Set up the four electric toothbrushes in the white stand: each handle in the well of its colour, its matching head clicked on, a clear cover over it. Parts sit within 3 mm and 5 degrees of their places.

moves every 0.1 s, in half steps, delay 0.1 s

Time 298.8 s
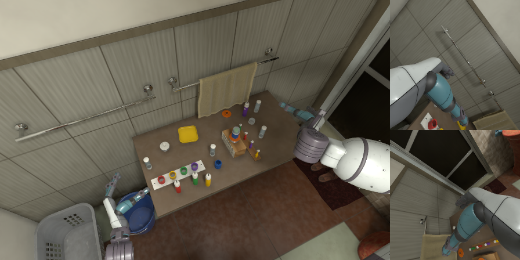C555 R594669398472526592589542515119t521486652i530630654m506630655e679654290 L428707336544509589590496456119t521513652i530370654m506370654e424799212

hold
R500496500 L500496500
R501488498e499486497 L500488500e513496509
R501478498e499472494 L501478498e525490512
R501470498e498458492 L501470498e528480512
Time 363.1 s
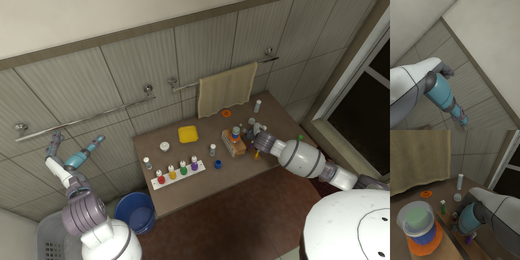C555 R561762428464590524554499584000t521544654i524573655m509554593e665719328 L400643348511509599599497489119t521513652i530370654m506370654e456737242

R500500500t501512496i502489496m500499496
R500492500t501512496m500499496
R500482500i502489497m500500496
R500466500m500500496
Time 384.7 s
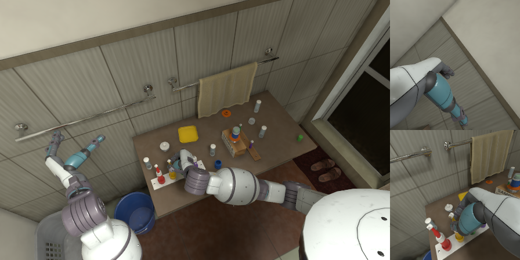C555 R461733371435575516529504596000t520545652i526570655m509556578e597735331 L400643348511509599599497489119t521513652i530370654m506370654e456737242

R500508500
hold
hold
R500504500t502508498i501491497
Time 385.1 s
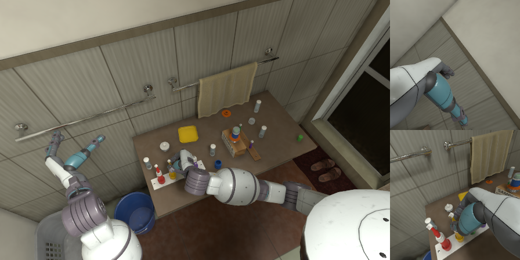C555 R461733371435574517529504596000t521545653i525570655m509556578e597735331 L400643348511509599599497489119t521513652i530370654m506370654e456737242

R500502500t499500500i500499500
R500500500t500499500i500501500
hold
R506496499t500499500i500501500
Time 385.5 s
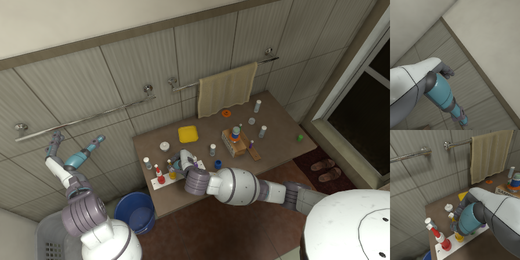C555 R462733371435575516529504596001t520543653i525571655m509556578e597735331 L400643348511509599599497489119t521513652i530370654m506370654e456737242

R511488498
R522476496t500495500i499505500m500500501
R533466494t501492500i499509499m500499506e521496512
R550458501t501490500i498511499m500499507e535492516
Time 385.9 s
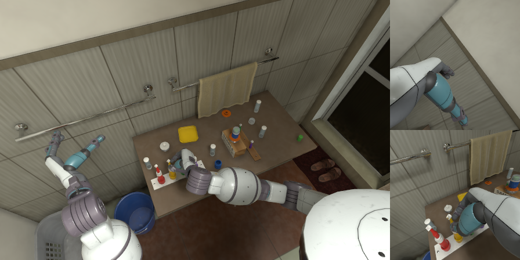C555 R465729370435575517529504596004t520540653i525574655m509556579e600735332 L400643348511509599599497489119t521513652i530370654m506370654e456737242

R565454511t501494500m500500507e547490520
R579456523499500497500m500500507e561486520
R591462530m500501504e572484522
R592466539499500497500m500500503e582480522
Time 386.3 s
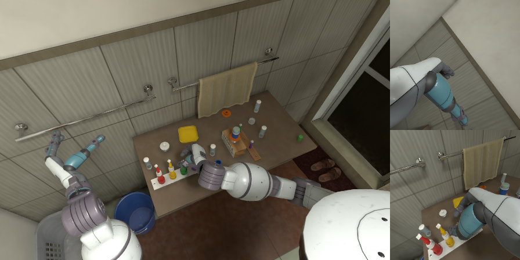C555 R480720373436575517529504596016t521533653i523584654m509555588e613732336 L400643348511509599599497489119t521513652i530370654m506370654e456737242

R594476543499500497500m500500502e587478518
R594478547501500496500e591474516
R594484550m500500502e593472513
R593488552501500496500e595468509
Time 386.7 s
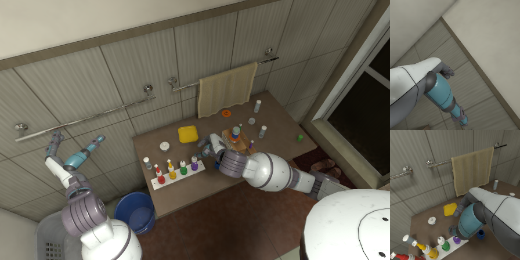C555 R500715382438576517529503596016t521533653i523584654m509555591e631727340 L400643348511509599599497489119t521513652i530370654m506370654e456737242

R594492554m500499502e598464506
R594496554499500497500e598460502
R593500556499500497500e597458496
R591502558501500496500e595456492
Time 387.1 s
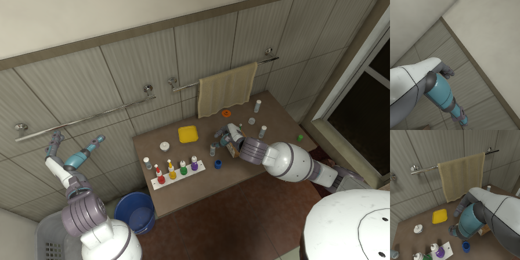C555 R522714395439578517529502596016t521533653i523584654m509554593e652718340 L400643348511509599599497489119t521513652i530370654m506370654e456737242

R591506558e592452490
R589512558501500496500e588450488
R588516560e585448485
R586518561502500497500e579448484
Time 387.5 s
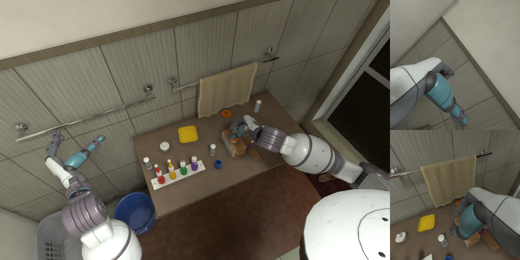C555 R538716406442579517529501596016t521533653i523584654m509554593e671708338 L400643348511509599599497489119t521513652i530370654m506370654e456737242

R586526561e570452482
R581530562501500496500e560454483
R577538565e549460485
R570546565e537468484
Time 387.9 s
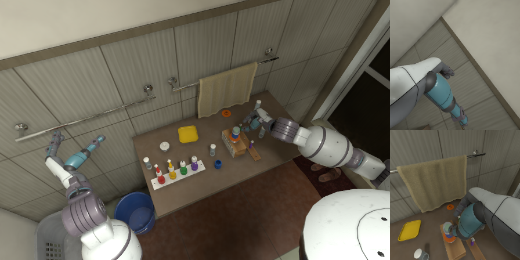C555 R556722420444581517528500596016t521533653i523584654m509554593e684698334 L400643348511509599599497489119t521513652i530370654m506370654e456737242

R560558561501502498500e525482488
R545560558502502497500
R528568548
R509568540501500498500
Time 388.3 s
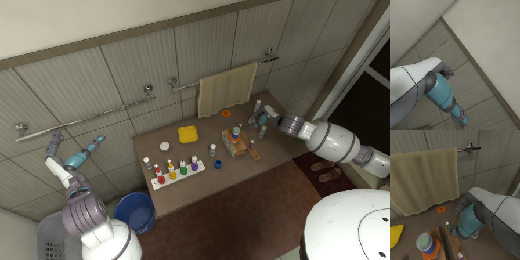C555 R567734432445582517529499596016t521533653i523584654m509554593e687697333 L400643348511509599599497489119t521513652i530370654m506370654e456737242

R495568533501500498500
R483560525
R477550516
R480534508e476522503
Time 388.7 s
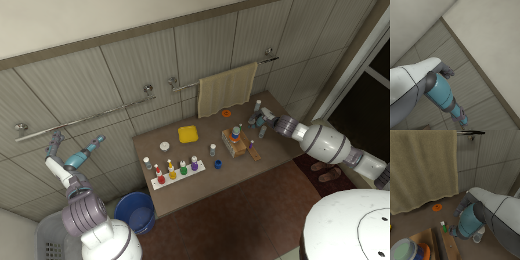C555 R566747439446582517528499596016t521533653i523584654m509554593e680704333 L400643348511509599599497489119t521513652i530370654m506370654e456737242

R488522504
hold
hold
hold
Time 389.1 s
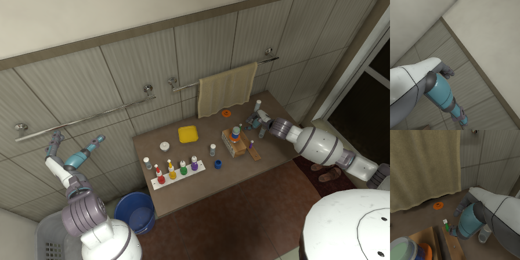C555 R563751440446582517529498596016t521533653i523584654m509554593e678705333 L400643348511509599599497489119t521513652i530370654m506370654e456737242

hold
R493512503
R485524504
R477536506
R473538508t500501500
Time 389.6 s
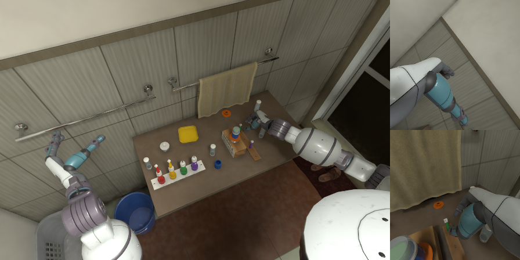C555 R561754441446582517529499596016t521533653i523584654m509554593e675709333 L400643348511509599599497489119t521513652i530370654m506370654e456737242

R476538507t500504500i500497500
R480530508
R488520507t500504500i500497500
R493512503t500503500i500496500
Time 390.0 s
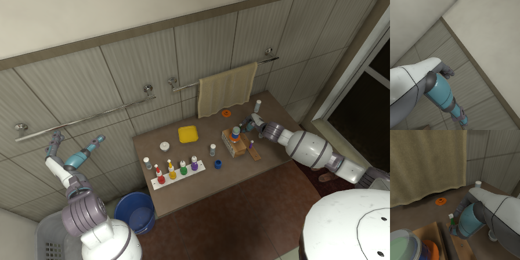C555 R556761442446582517528499596011t522536653i523581655m509554593e669713333 L400643348511509599599497489119t521513652i530370654m506370654e456737242

Rt500503500
R498502499t500503500i500496500
Rt500503500i501496500
Rt500503500
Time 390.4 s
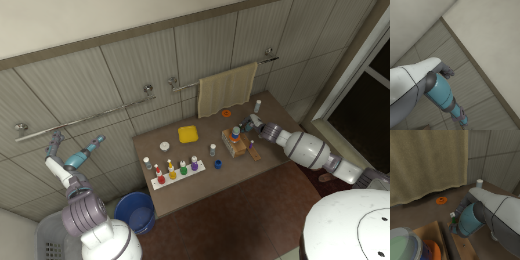C555 R556762442446582517529498596006t522539653i523577655m509554593e668714333 L400643348511509599599497489119t521513652i530370654m506370654e456737242

Rt499503500i500496500
Rt499503500i500496500
Rt500503500
Rt500499500i500499500
